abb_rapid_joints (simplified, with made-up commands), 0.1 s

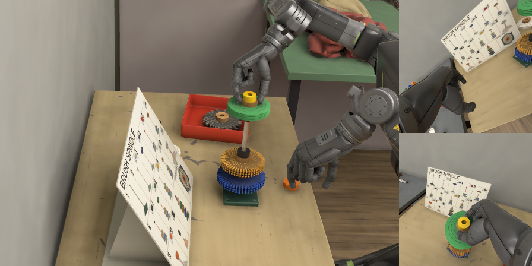R joints 118 24 -80 108 -107 73 -80, 491 70 280, 0 50 -87, 100 0 0, 21, tips 16 21 124, 15 70 125, 6 45 63, -10 43 56, -22 42 51. L joints 68 88 -23 127 87 -90 38, 394 365 242, 0 -1 -100, -100 0 0, 36, tips 15 -12 124, 15 -81 125, 6 -44 74, -10 -40 66, -22 -39 59. Torso joints 175. Base. Camera 724 1479 1027, -7 -85 -51, -100 5 6
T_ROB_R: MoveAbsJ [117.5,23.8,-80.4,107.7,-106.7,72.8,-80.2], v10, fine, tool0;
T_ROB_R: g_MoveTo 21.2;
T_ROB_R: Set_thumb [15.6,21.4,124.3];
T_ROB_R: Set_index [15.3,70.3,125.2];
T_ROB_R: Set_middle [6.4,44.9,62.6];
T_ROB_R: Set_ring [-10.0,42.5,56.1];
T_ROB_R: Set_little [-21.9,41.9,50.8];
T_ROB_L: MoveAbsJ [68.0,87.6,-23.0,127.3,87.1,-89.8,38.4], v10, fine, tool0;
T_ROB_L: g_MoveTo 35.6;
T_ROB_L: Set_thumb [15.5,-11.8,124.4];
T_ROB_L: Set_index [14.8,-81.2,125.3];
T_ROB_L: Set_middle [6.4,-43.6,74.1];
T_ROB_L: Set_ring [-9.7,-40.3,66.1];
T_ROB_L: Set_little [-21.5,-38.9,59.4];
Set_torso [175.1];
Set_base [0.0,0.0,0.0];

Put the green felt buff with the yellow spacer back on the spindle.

T_ROB_R: MoveAbsJ [117.0,24.0,-80.7,108.4,-107.4,72.5,-79.8], v30, fine, tool0;
T_ROB_R: g_MoveTo 5.7;
T_ROB_R: Set_thumb [16.7,37.7,120.9];
T_ROB_R: Set_index [17.2,54.9,122.0];
T_ROB_R: Set_middle [6.4,44.7,62.4];
T_ROB_R: Set_ring [-10.5,42.1,55.7];
T_ROB_R: Set_little [-21.5,41.9,50.6];
T_ROB_L: g_MoveTo 35.4;
T_ROB_L: Set_index [14.9,-80.7,125.3];
T_ROB_L: Set_middle [6.4,-43.6,74.2];
T_ROB_L: Set_ring [-9.8,-40.2,65.5];
T_ROB_L: Set_little [-21.6,-39.5,59.1];
Set_base [-0.1,0.0,0.0];
